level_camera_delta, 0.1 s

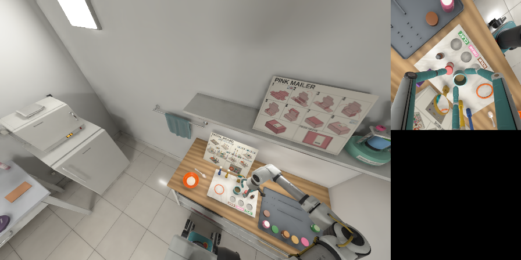R 372 1030 309, -1 100 1, -100 -1 6, 53, tips 0 -33 199, 28 16 200, -29 16 200. Base. Camera 1165, 0 74 67, 100 0 0

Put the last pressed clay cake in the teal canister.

R554490449499512500501t500500500i500500500m500500500 B500500500
